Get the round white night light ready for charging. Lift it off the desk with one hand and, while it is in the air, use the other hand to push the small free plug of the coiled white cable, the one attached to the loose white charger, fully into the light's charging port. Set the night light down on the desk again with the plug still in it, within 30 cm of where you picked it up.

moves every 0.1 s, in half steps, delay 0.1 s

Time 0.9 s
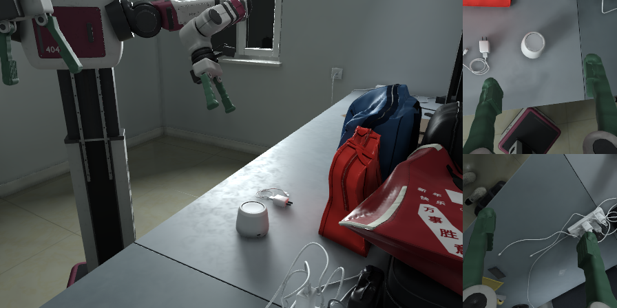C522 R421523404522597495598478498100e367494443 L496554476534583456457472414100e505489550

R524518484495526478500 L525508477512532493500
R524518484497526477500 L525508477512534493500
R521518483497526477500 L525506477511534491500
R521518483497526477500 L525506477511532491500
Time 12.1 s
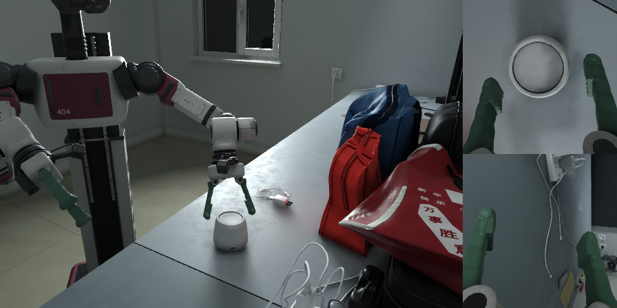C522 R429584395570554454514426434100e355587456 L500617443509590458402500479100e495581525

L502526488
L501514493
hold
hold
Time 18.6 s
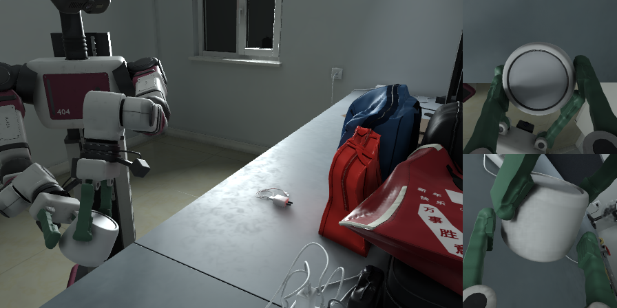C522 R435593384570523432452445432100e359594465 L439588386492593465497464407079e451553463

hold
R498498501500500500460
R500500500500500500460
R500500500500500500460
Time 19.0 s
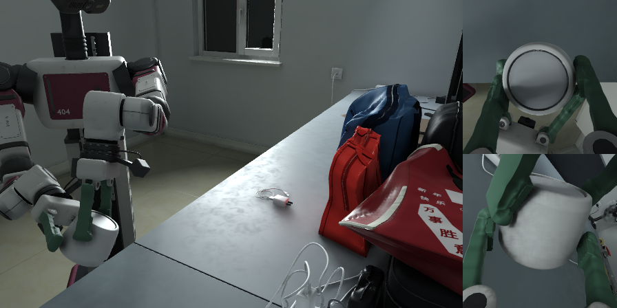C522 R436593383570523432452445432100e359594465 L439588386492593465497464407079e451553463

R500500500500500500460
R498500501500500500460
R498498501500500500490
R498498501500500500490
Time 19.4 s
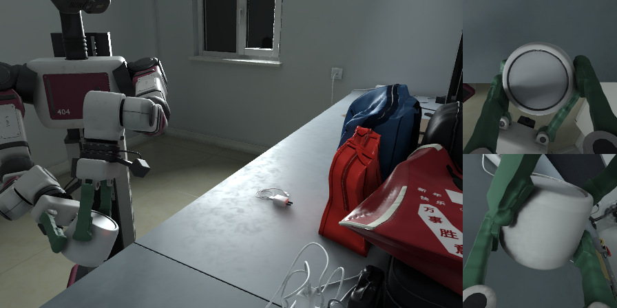C522 R436594384570523432452445432087e359594465 L439588386492593465497464407079e451553463

R500498500499500498490
hold
hold
R498498501500500500500
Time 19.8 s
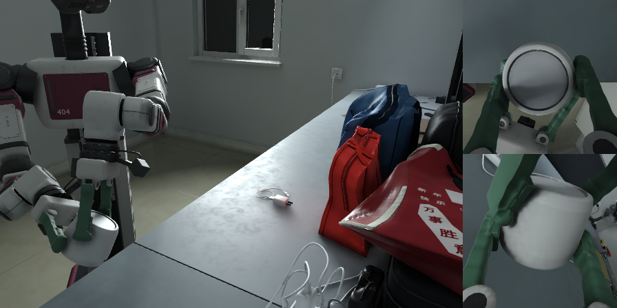C522 R436593383570523432452445432087e359594465 L439588386492593464497464407079e451553463

hold
hold
L500500500502500499521
hold
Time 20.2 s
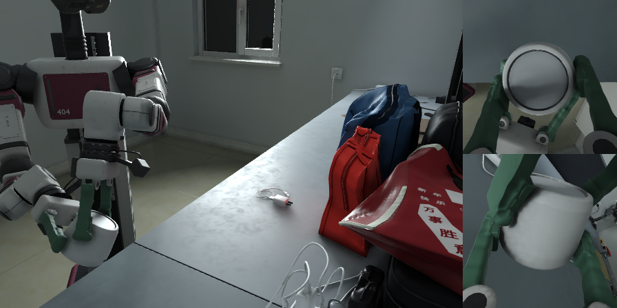C522 R436593383570523432452445431087e359594465 L439587386492593465497465406079e451552463

L501500502500500500500
hold
R501500502
hold
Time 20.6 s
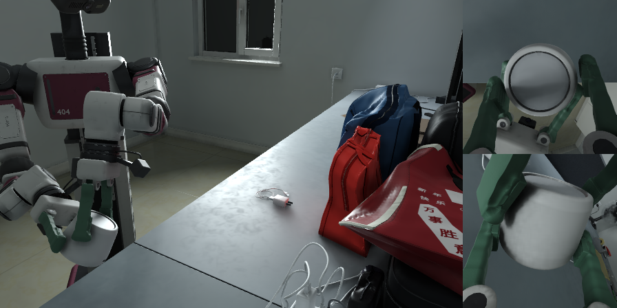C522 R436593383570523432452445432087e359594465 L439588386492593465497465407099e451552463

hold
hold
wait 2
L501496502
L505480507
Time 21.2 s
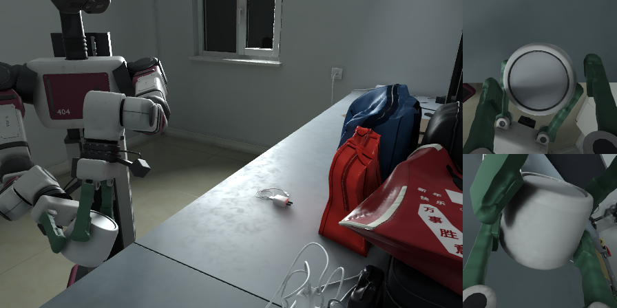C522 R436594383570523432452445432087e359594465 L439587386492593465497465407100e451552463

L514460514
L525440524
L538432534497502499460
L560462540491508493460
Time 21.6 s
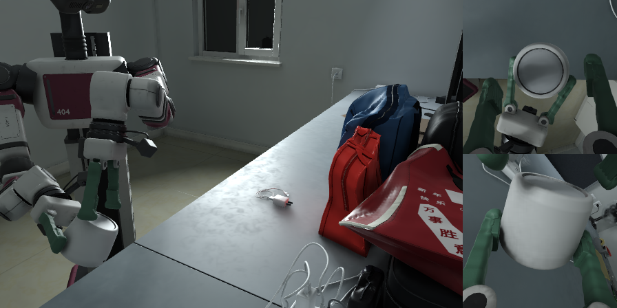C522 R436593383570523432452445432087e359594465 L446574392492592463496462408100e457551465

L581502545485514489460
L589528548481516486500
L587540549482514483460
L583546550483512481460
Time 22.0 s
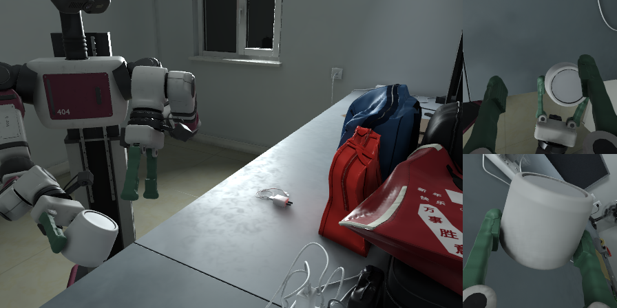C522 R436594383570523432452445432087e359594465 L463579401497588452483452414080e472566476

L581546551483510481460
L578546554485510480460
L576546558487510479460
L574546558487510479460
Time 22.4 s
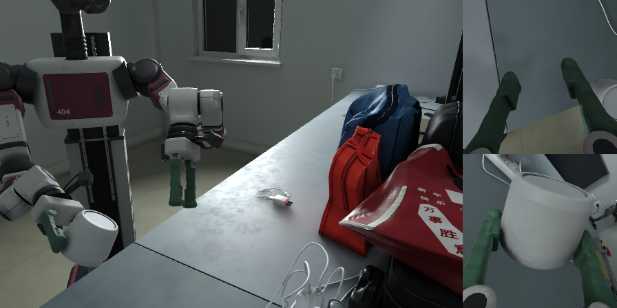C522 R436594383570523432452445432087e359594465 L482591415507580441466446423039e485577495

L571546562487512479466
L566544566487512479500
L564542571489512479500
L563540574488512477500
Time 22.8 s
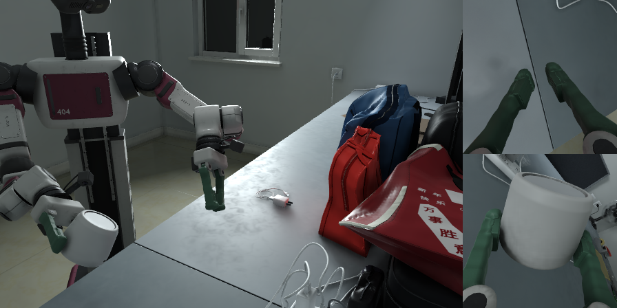C522 R436594383570523432452445432087e359594465 L495599428513574434453446431009e496579521

L562536576488512477500
L561532579488512477500
L561528579488510477500
L561520581488510475500
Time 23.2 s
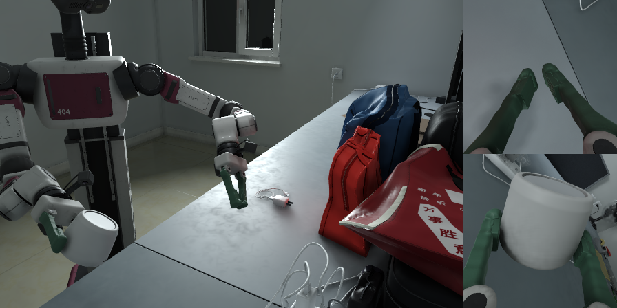C522 R436593384570523432452445432087e359594465 L509607446520564426437450440009e501570546

L564516582488510475500
L564510582489508472500
L562506583488508470500
L560506583490508471500
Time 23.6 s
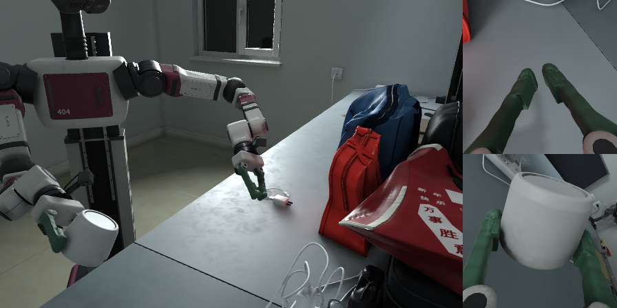C522 R436593384570523432452445432087e359594465 L523609465527553419424460449009e502553562

L559504586492508469500
L552504591494508470500
L547506593497508471500
L540510596500508474500
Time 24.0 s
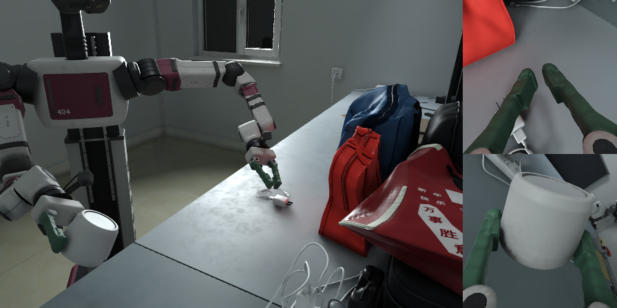C522 R436594383570523432452445432087e359594465 L535611487532542415412479457009e500542568

L532514599504508477500
L524518600507508480500
L517522599510506483500
L510528593512504487500
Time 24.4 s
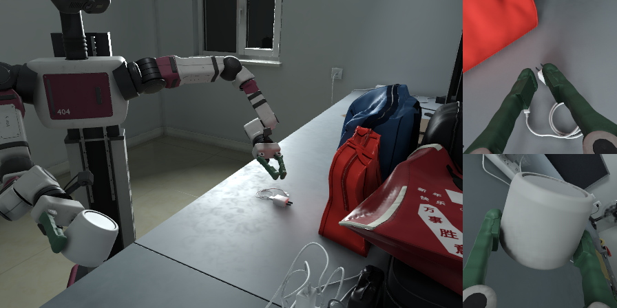C522 R436594384570523432452445432087e359594465 L540615510533543416408495461009e497540573

L507534581511502489500
L503540550
L501540519502500499500
L501526502502500499500
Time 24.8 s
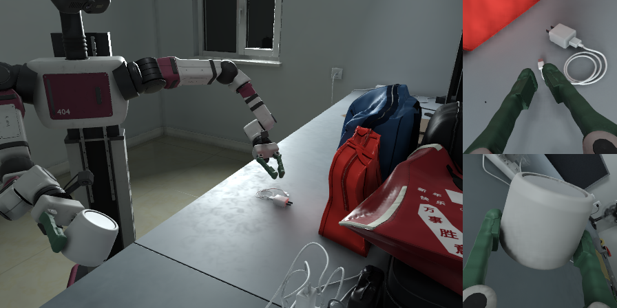C522 R436593384570523432452445432087e359594465 L540623519534545417407500462009e494547579

hold
hold
hold
hold
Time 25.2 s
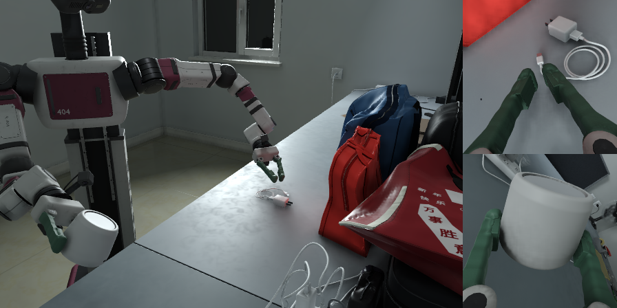C522 R436594383570523432452445432087e359594465 L540624519534545418407500462009e494548579

hold
L507502475
L513502453
L515502448
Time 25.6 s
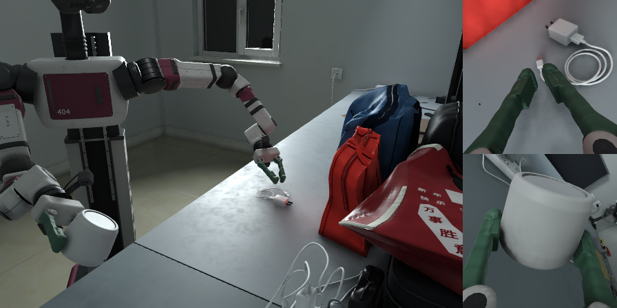C522 R436593384570523432452445432087e359594465 L542624514534545417407500462009e495549577

L515506453
L509510470
L502514488
L499516498
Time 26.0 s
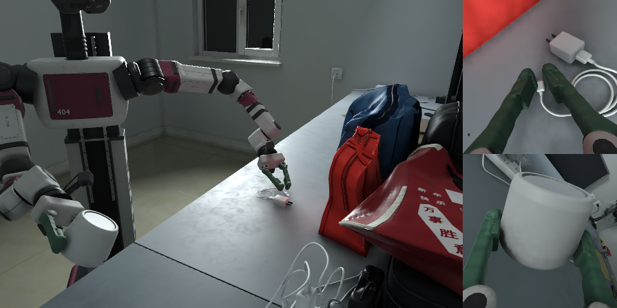C522 R436594383570523432452445432087e359594465 L544627506534545418407500462009e496554575

L501514502
L503510503
L506510504
L509512505
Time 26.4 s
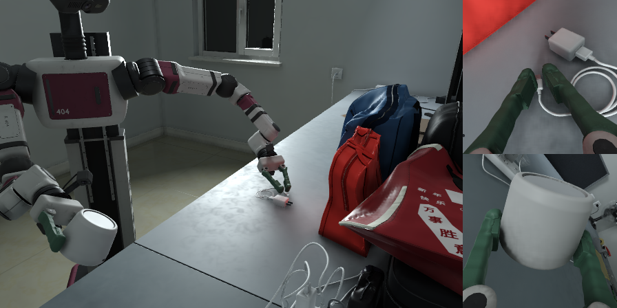C522 R435593384570523432451445432087e359594465 L544627507534545417407501462009e495556575

L509514505
hold
L506512504
hold
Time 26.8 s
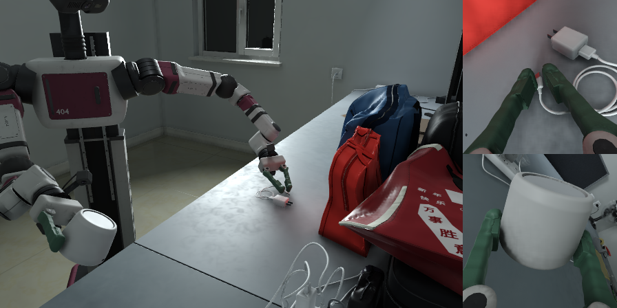C522 R435593384570523432451445432087e359594465 L545628507534545417407501462009e495557575

L503510501501500502491
L498506501
hold
hold
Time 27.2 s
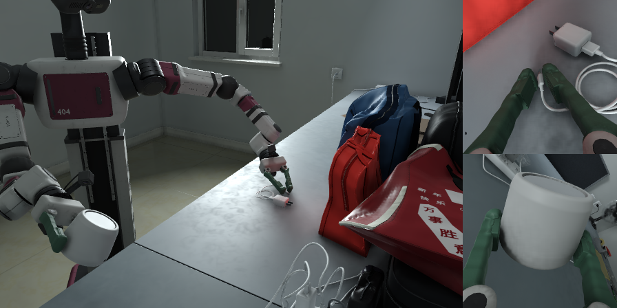C522 R436593384570523432452445432087e359594465 L546629507534545417407500462009e495557575

hold
hold
hold
hold
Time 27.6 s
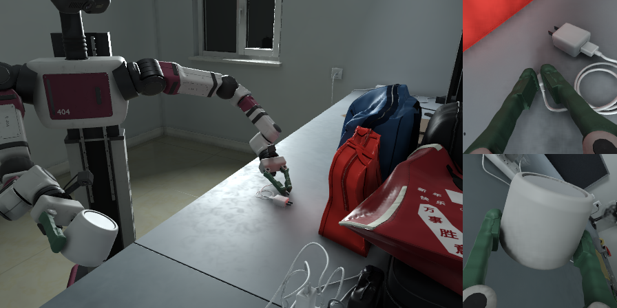C522 R436593383570523432452445432087e359594465 L545629507534545417407500462005e495557575

hold
hold
R507500512507496501500 L500480500
R513500527515490500500 L497462497
R520500537522486502500 L479452485495506493500
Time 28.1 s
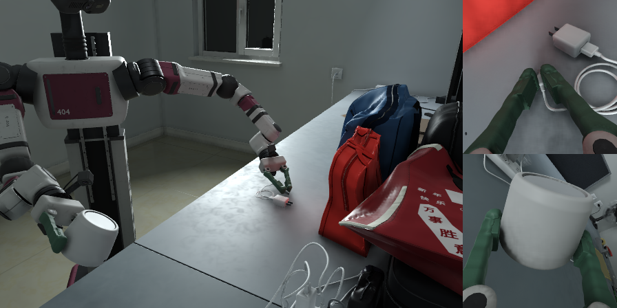C522 R437594386572527436454449427087e359594465 L545625507534546418408500462005e496552574

R522502543529484501500 L459452474488512486500
R524502548531484502500 L447460466483512479500
R525500550531482502500 L443468461479512476500
R525500550531482502500 L444470463480508473500
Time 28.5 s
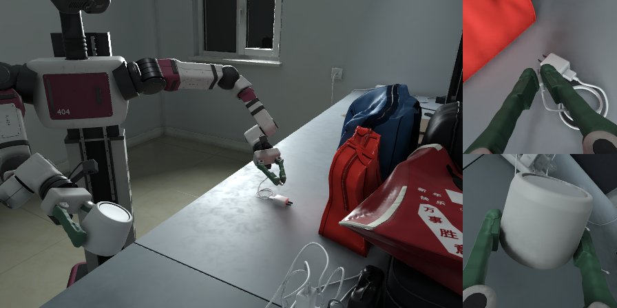C522 R442594395577539450463464414087e361592464 L536617501533534412406509468005e495551577

R523502551531482502500 L448468463483504470500
R523502551531482502500 L451470464487500469500
R523502551533482502500 L450474462492496469500
R525500550533482502500 L442482453498496468500
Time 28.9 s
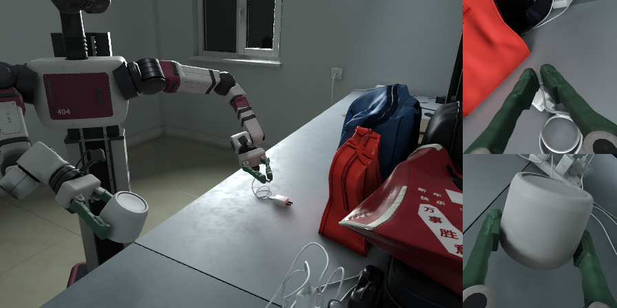C522 R448595408582551475478489403087e363588462 L524610491539515409410528467005e490559581

R525500550531482502500 L433490443506498472500
R523500551531482502500 L431500437511504478500
R523500551531484502500 L428510435515514485500
R523498551531484502500 L425514433518522491500
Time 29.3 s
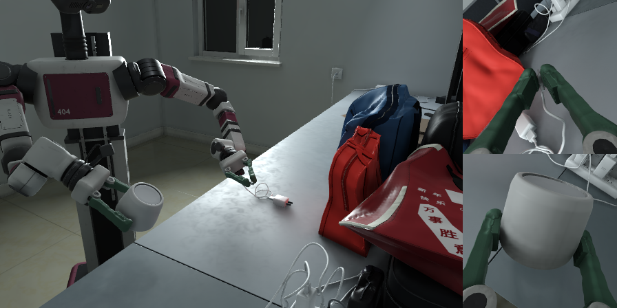C522 R452595418583556497490510401087e367583459 L511609480540513409415543469005e482576581

R523498551531482502500 L427514437517526493500
R523500551531482502500 L429514443517528495500
R523500551531482502500 L429512449516532496500
R520498548531484502500 L432506456513536495500e528498467
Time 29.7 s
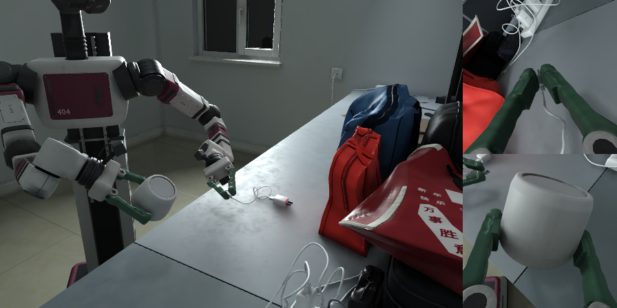C522 R458595430580556521502533406087e372576457 L495612466523523405414550491005e477589575

R517498543527486502500 L440506464514532497500e535490468
R516498534520488502500 L447506472514532497500e504514472
R511498526515492500500 L450500477511534495500e493524477
R503498514508496499500 L453492485507534495500
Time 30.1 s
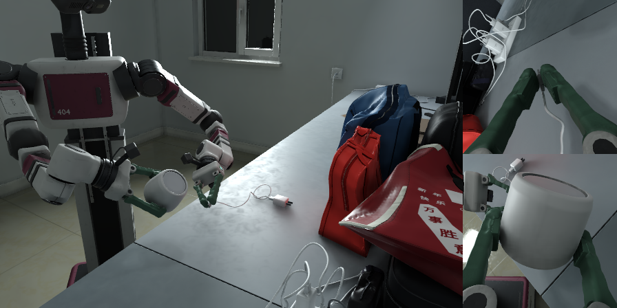C522 R462595438576551539510550414087e376570456 L482614458500531405416552517005e480591569

L458488491502534495500
L466482497500534496500
L475476502496534495500
L487468505491532495500
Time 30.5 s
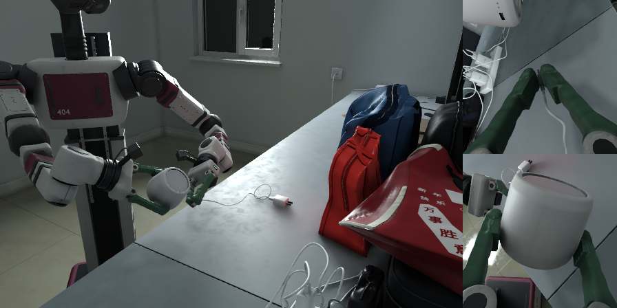C522 R462595439576550541511552416087e376569456 L473609457474533409427555541005e482591566

L497458508485528495500
L507452506481522495500
L512452502481516495500
L499466487488508496500
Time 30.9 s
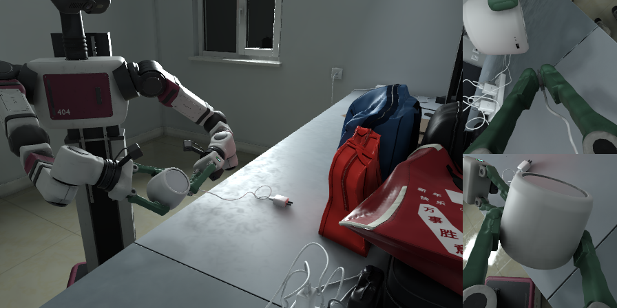C522 R462595439576550541511552416087e376569456 L474601458459525412437562547005e486586565

L484484476
L485494480
hold
hold
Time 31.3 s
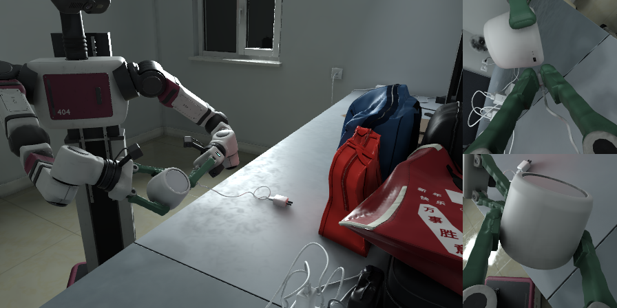C522 R462595439576550541511552416087e376569456 L472597454458522412438564546005e486588562

hold
hold
hold
L495498493500502500500
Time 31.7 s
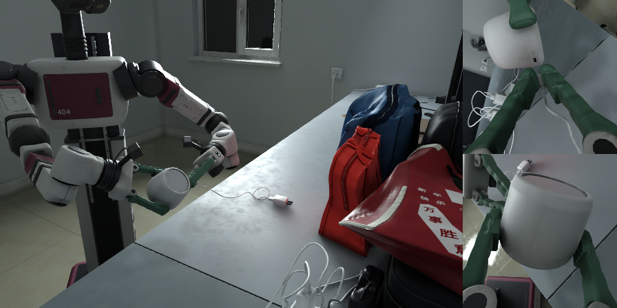C522 R462595439576550541511552415087e376569456 L472597454458522412438564546005e486588562

L491496489498506501500
L490496487498506501500
L490496487498504501500
hold
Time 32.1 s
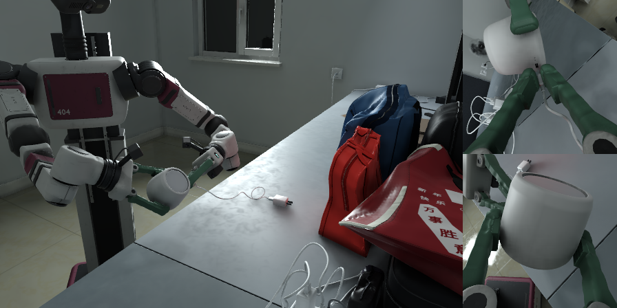C522 R462595439576550541511552415087e376569456 L470597451454521413440564547005e486591558

hold
hold
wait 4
L497498499
L497498497502498499500
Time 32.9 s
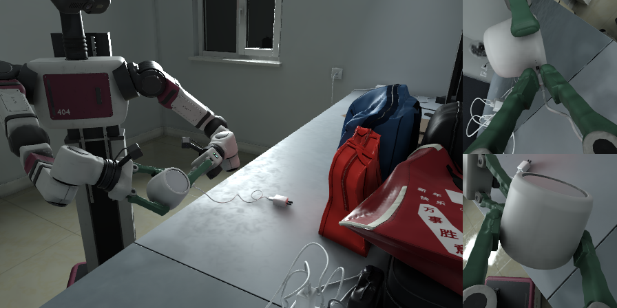C522 R462595439576550541511552415087e376569456 L470596451454521413440564547005e486591557

L496498495
L496498495
L496498495
L496498495
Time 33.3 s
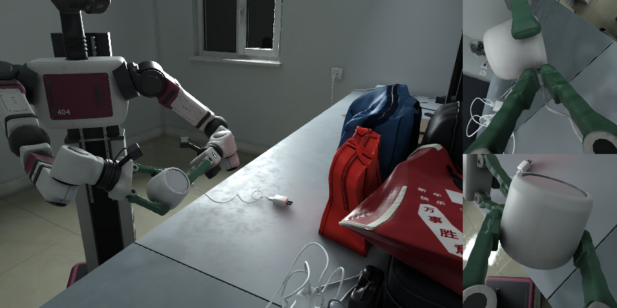C522 R462595439576550541511552415087e376569456 L469596450455521413439564547005e486591557

L493498494
L493498492
L493498492
L490498491
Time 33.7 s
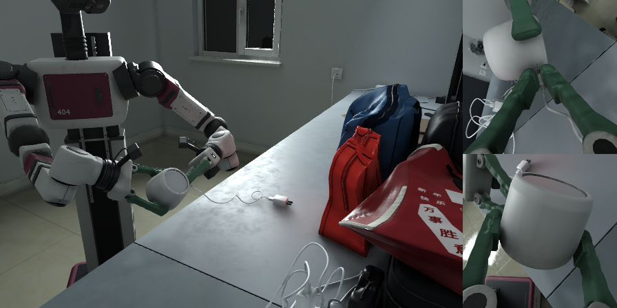C522 R461595439576551541511552415087e376569456 L468596449455522413439564547005e486592556

hold
hold
hold
L493496492
L488496487
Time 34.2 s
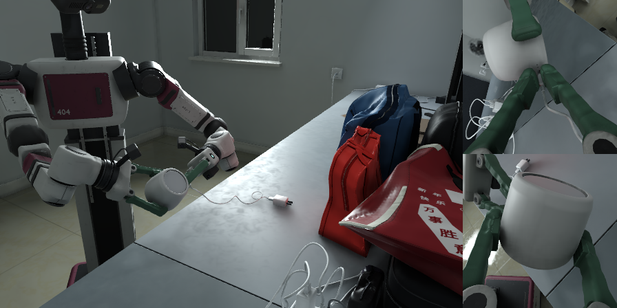C522 R461595438576551541511552415087e375569456 L468596449456522413439564547005e486592555

L486496486
L486496486
R510500513502498499500 L486494486
L487494488
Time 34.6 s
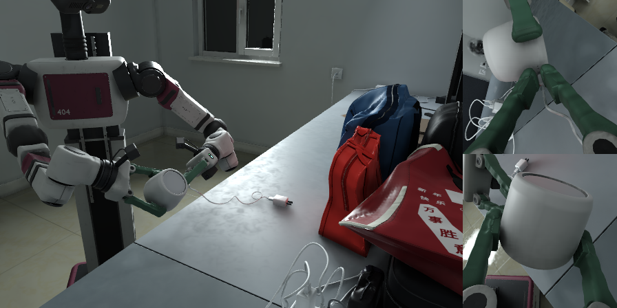C522 R461595437576552540510552415087e375569456 L467596447456522413439564547005e485593554

hold
hold
L495498498
L501498502
